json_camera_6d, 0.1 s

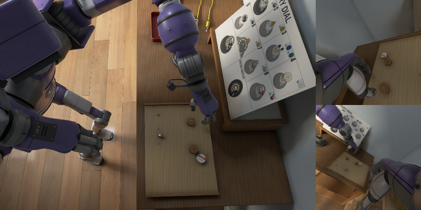R -200 85 536, -2 40 92, 100 5 0, 96, tips 15 -12 123, 21 106 124, 4 106 125, -13 107 122. L 152 35 834, -3 40 92, -67 -69 27, 44, tips 15 -17 124, 23 -77 125, 6 -77 125, -10 -40 66. Base. Camera 1732, 2 -40 -92
{"right": {"position": [-0.200, 0.085, 0.536], "rotation": [0.048, -0.916, 0.397, 0.999, 0.053, 0.002], "gripper": 0.096, "thumb": [0.015, -0.012, 0.123], "index": [0.021, 0.106, 0.124], "middle": [0.004, 0.106, 0.125], "ring": [-0.013, 0.107, 0.122]}, "left": {"position": [0.152, 0.035, 0.834], "rotation": [-0.740, 0.608, -0.286, -0.671, -0.689, 0.274], "gripper": 0.044, "thumb": [0.015, -0.017, 0.124], "index": [0.023, -0.077, 0.125], "middle": [0.006, -0.077, 0.125], "ring": [-0.010, -0.040, 0.066]}, "base": [0.000, 0.000, 0.000]}

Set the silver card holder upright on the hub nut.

{"right": {"position": [-0.199, 0.085, 0.536], "rotation": [0.048, -0.917, 0.397, 0.999, 0.053, 0.002], "gripper": 0.096, "thumb": [0.015, -0.012, 0.123], "index": [0.021, 0.106, 0.124], "middle": [0.004, 0.106, 0.125], "ring": [-0.013, 0.107, 0.122]}, "left": {"position": [0.158, 0.091, 0.813], "rotation": [-0.551, 0.760, -0.344, -0.834, -0.513, 0.203], "gripper": 0.046, "thumb": [0.015, -0.016, 0.124], "index": [0.023, -0.077, 0.125], "middle": [0.006, -0.077, 0.125], "ring": [-0.010, -0.040, 0.066]}, "base": [0.000, 0.000, 0.000]}
